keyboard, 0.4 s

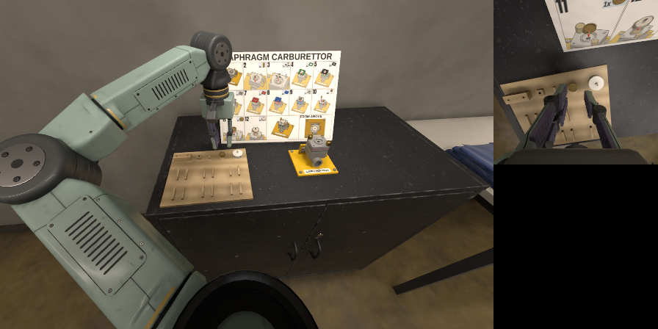R -77 348 454, 0 100 0, 100 0 -9, 29. Camera 423, 0 71 71, 100 0 0

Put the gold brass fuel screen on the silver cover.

> a2 f16 s1
